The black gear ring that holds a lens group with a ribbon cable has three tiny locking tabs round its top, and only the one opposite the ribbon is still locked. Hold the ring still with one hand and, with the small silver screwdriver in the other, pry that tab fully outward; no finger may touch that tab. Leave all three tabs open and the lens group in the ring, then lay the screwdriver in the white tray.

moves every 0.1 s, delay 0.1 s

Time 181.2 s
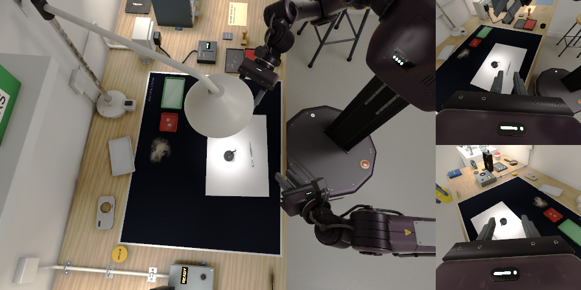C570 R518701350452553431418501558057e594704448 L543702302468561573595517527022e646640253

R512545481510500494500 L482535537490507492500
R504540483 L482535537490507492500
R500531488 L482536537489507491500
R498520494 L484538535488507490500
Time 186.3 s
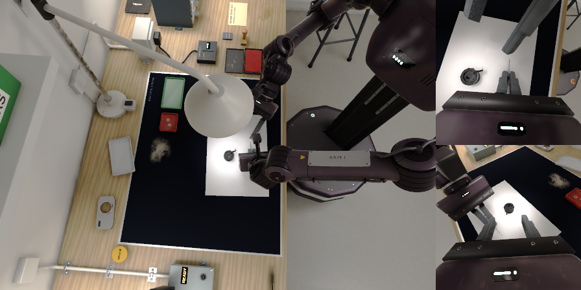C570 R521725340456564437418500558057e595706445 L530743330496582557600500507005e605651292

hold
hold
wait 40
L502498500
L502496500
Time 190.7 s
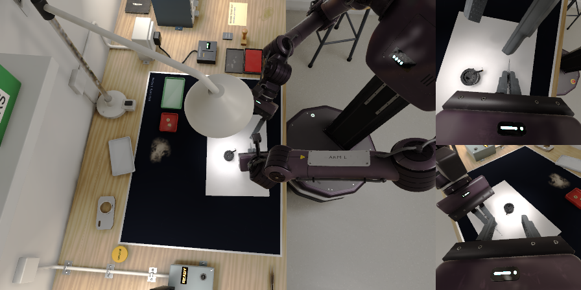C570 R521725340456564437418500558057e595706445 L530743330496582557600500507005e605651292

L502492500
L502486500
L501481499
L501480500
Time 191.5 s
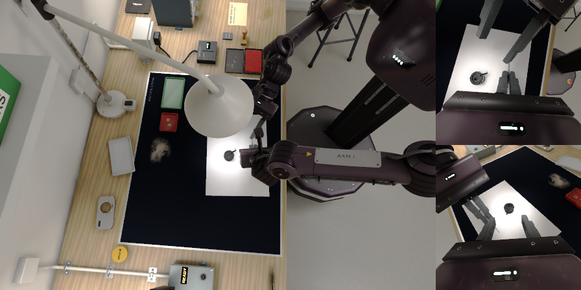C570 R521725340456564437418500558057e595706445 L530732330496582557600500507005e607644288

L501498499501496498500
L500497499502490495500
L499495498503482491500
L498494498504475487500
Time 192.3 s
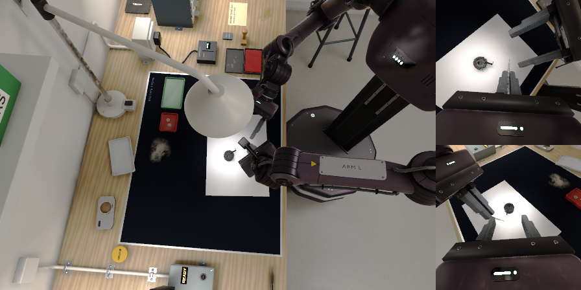C570 R521725340456564437418500558057e595706445 L527729329487579560576469557005e609648284

L496493496505467483500
L496493496505467483500
L497494497506468483500
L496495496506468483500
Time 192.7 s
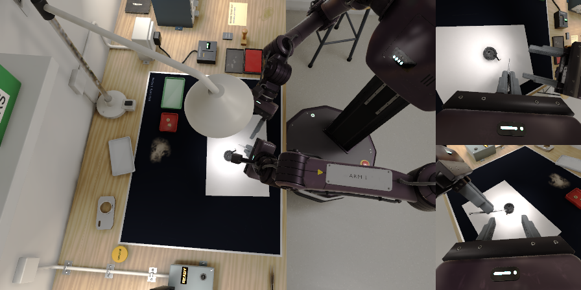C570 R521725340456564437418500558057e595706445 L524726327478579557529450582005e613653280

L496496496507468483500
L496496496509468484500
L497497497511468484500
L497497497512468484500
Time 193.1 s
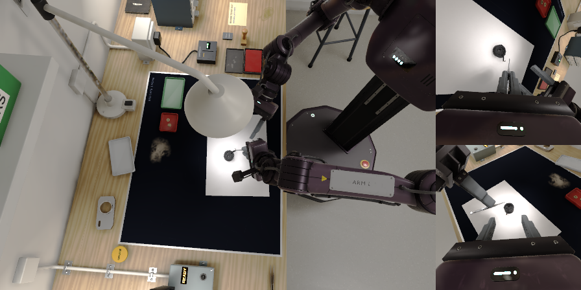C570 R521725340456564437418500558057e595706445 L522725325472579554474439575005e615658278

L496497497513468485500
L495498496514468486500
L496499496514469486500
L496499496513469485500
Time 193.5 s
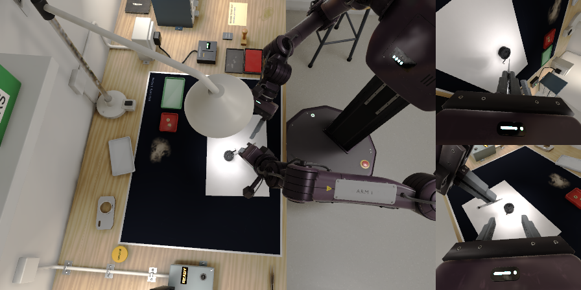C570 R521725340456564437418500558057e595706445 L520724323463576554431439538005e618664277

L496499496513469485500
L496500497513469485500
L496500496513470486500
L497500496511474488500
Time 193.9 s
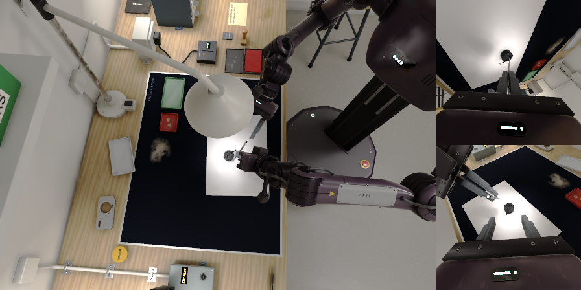C570 R521725340456564437418500558057e595706445 L517725322456575549411456489005e621671278

L499500497508481491500
L499499499505488494500
L500499500503494497500
hold
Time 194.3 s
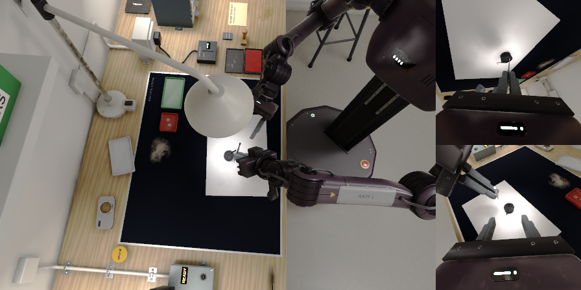C570 R521725340456564437418500558057e595706445 L516725321453576546413470462005e622674280

L502499500
hold
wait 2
R501498499e490496505
R501497498e480491512
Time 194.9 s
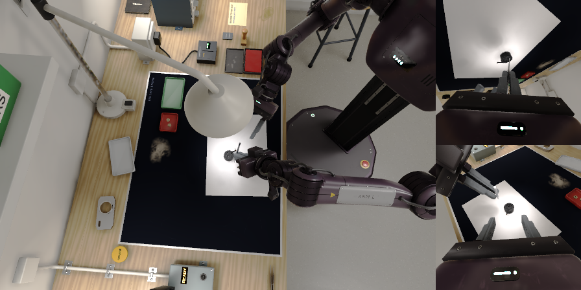C570 R521725340456564437418500558057e595706445 L516725321453576546413470461005e622674280

R500497497e473487516
Re470483518
R501499499e469479518
Re470478517
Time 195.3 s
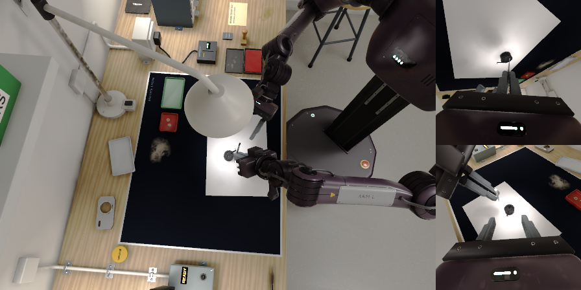C570 R520724339456564437419500558057e585700451 L516725321453576546413470461005e622674280

R502500501e473478514
R502501502e479482510
R501501502e487488506
Re493495501
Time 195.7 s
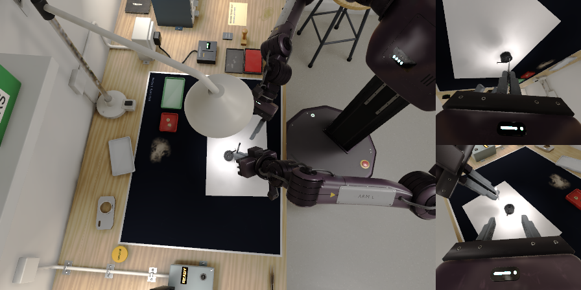C570 R521724340456564437419500558057e574690458 L516725321453576546413470461005e622674280

hold
hold
R499502497 L501499500500500500497
R495506492
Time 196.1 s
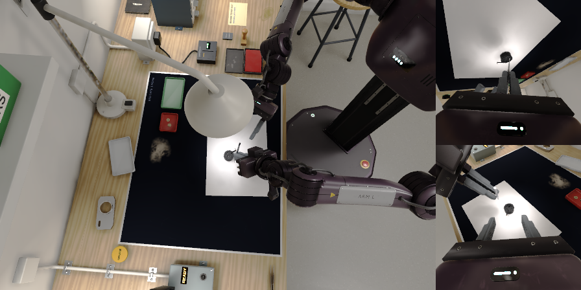C570 R521725340456564437418500558057e572689459 L516725321453576546413470461005e622674280

R490510483 L502499500
R486515477501500500500 L502499500500500501505
R483519473
R483521474
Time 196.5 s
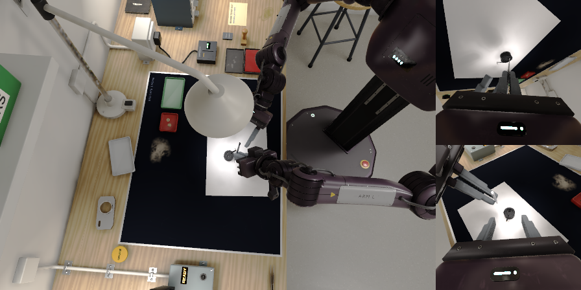C570 R516730333456565438418500558057e569694452 L516725321453575546413470461005e622674280

R489520483500500501500e499512479
R496518492
R500514498
R500509500
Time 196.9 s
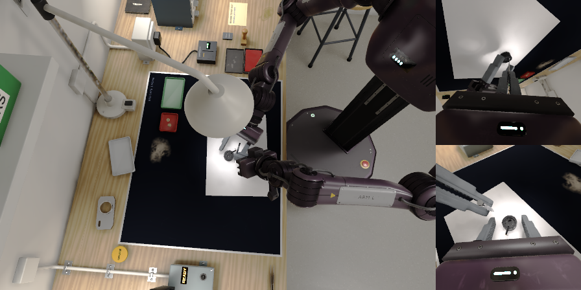C570 R510739325456565438418500558057e568699442 L516725321453575546413469461004e622674279

hold
R501500500
R501499500
R501499500500500500495
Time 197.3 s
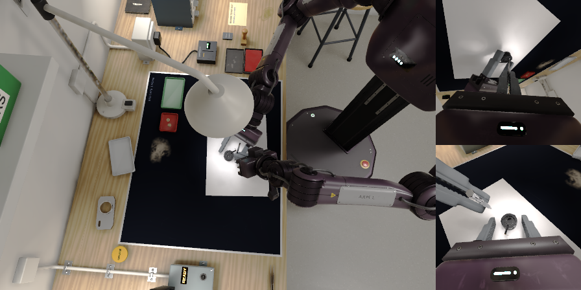C570 R510741325455564438419500558057e568699442 L516725321453575546413469461004e622674279

hold
R501499500
hold
R501499500500500500495
hold
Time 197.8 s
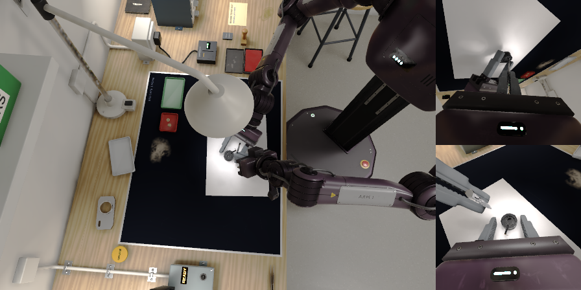C570 R510741325456564438418500558047e568699442 L516725321453575546413469461004e622674279

R501499500500500500495
hold
R502499500500500500495
hold
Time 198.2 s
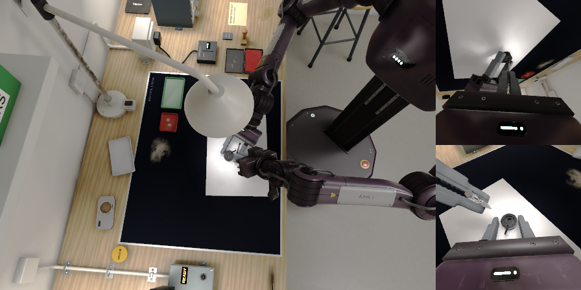C570 R510741325456565438418500558037e568699442 L516725321453575546413469461004e622674279

R501499500500500501495
hold
R501499501500500500500
hold
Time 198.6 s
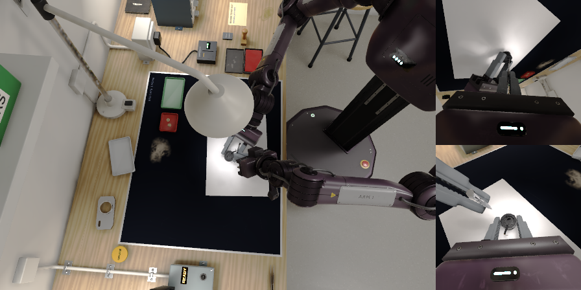C570 R510741325455564438418500558036e568699442 L516725321453575546413469461004e622674279

R501499500500500500495 L499500502
L495501506500499500500
L491502510
L488504514
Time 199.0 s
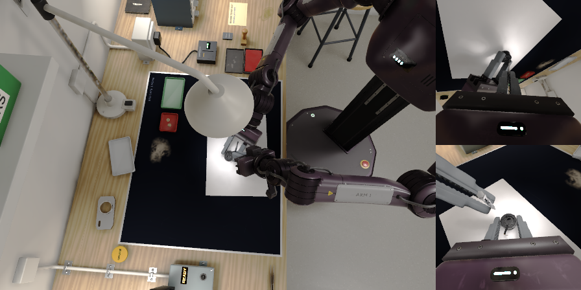C570 R510741325456564438418500558036e568699442 L514725323453575546413470460004e621674281

L489505512
L494506506
L499505501
hold
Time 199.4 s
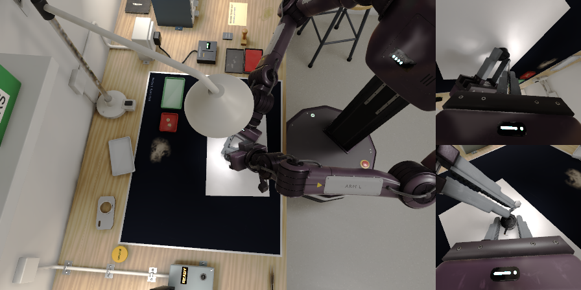C570 R510741325456564438418500558036e568699442 L510728327453575546413470460004e617673286

R502499500 L502500500500499500500
hold
hold
hold
hold
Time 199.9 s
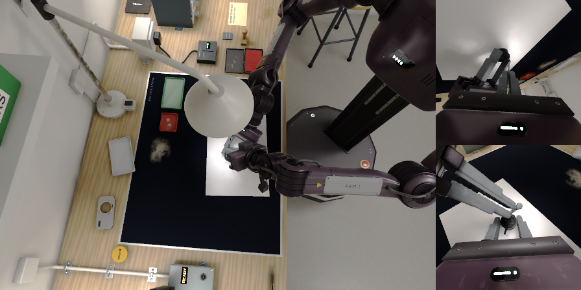C570 R510741325456564438418500558036e568699442 L510729327452575545414470460004e617673286

hold
L501499501
L501500502
L501501501
L502502500
hold
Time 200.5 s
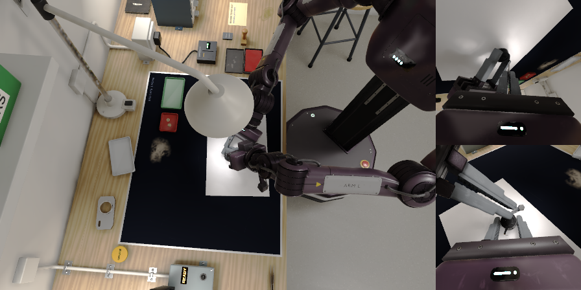C570 R510741325456564438418500558036e568699442 L509729327452575545414470460004e617673286

hold
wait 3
L501500499
L501501498
hold
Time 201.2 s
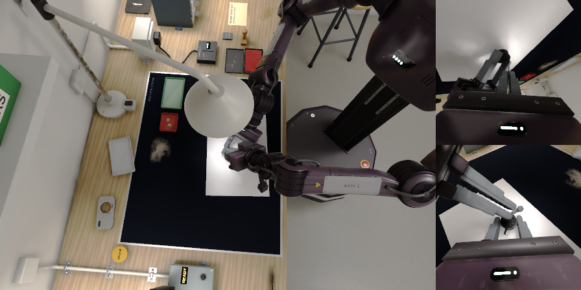C570 R510741325456564438418500558036e568699442 L509730327452575545414470460004e617674287

L501500499
hold
L502500500
L502500500
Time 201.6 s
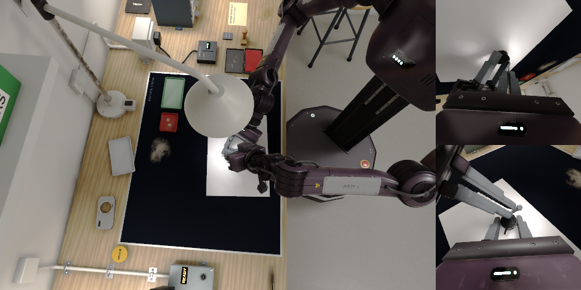C570 R510741325456564438418500558036e568699442 L509730326452575545414470460004e616673287

hold
hold
hold
L501500500
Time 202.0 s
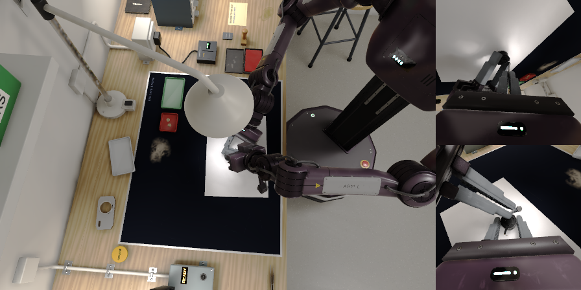C570 R510741325456564438418500558036e568699442 L509730326452575545414470460004e616673287

hold
hold
L501498500
hold
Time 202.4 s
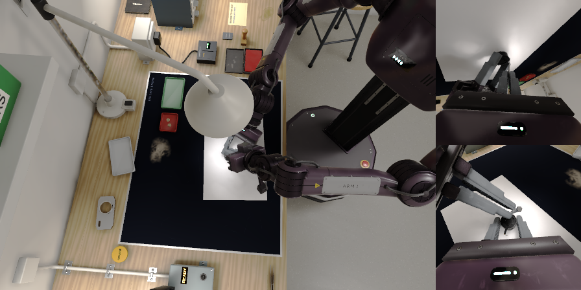C570 R510741325456564438418500558036e568699442 L509731326452575545414470460004e616673287

hold
L502499500
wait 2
L501496499
L502493498
L506491495499501501500
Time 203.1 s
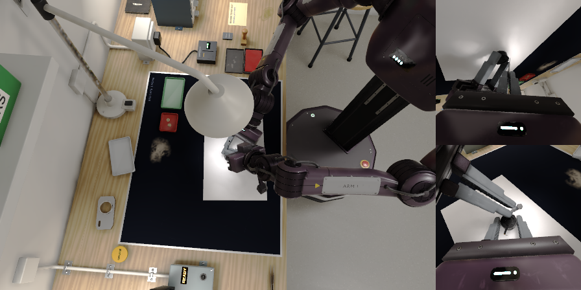C570 R510741325456564438418500558036e568699442 L509730326452575545414470460004e616673287

R501499500500500500519 L511492490498502501500
L516492483493504503500
L518491478487508504500
L513494481480514506500
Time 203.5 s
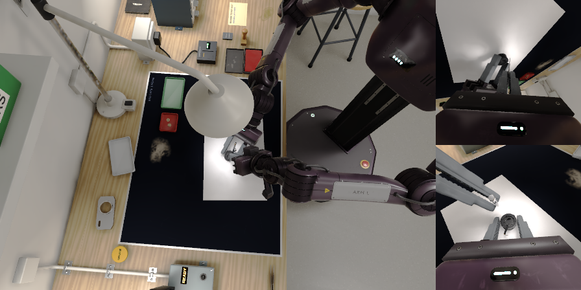C570 R510741325456564438418500558045e568699442 L514726320452577541413464467004e620673282

L506497485473518508500
R502494502 L502500487469519508500
R504487505500500500495 L500500486469520508500
R507480513 L500500486469521506500
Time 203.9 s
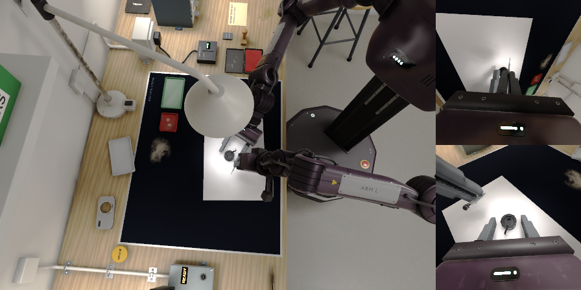C570 R510740325456564438419500558055e568699443 L515726313451585521415448510004e621668276

R509475521 L501501486469520504500
R510475528e504485524 L501502487469520501500
R510479530500500500495 L501503487469521498500
R508485523 L501504487469521496500
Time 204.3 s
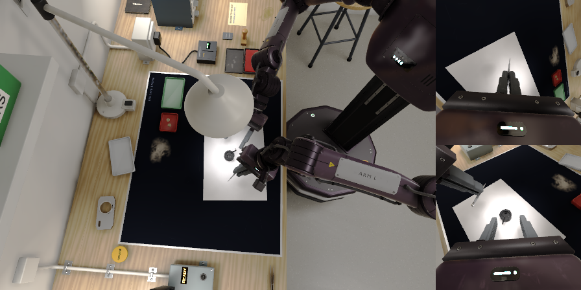C570 R514730335456564438418500558045e569693452 L515727307450586496428462558004e618660276

R505491514500500500495 L501506488470520496500
R502496506 L501516489476516497500
R502498501501500500495 L501525492483511498500
L502525496491506499500
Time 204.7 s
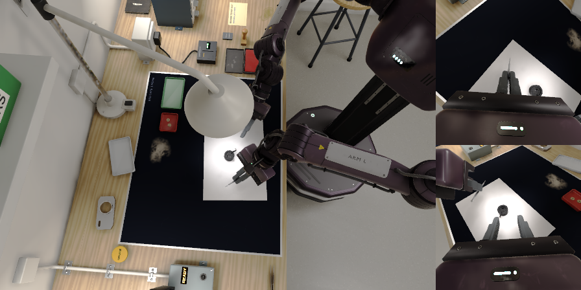C570 R515727341456564438419500558035e570688458 L515733302450583474447495585004e612654281

R501499500500500501500 L502520499
L502515500500500500500
L502510501500500500500
L501505500
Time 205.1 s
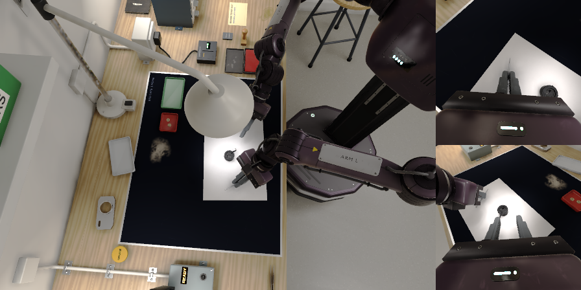C570 R515726341455564438418499558035e570688458 L515741301450582472450500587004e611657284

L501501500500500500513
hold
hold
hold
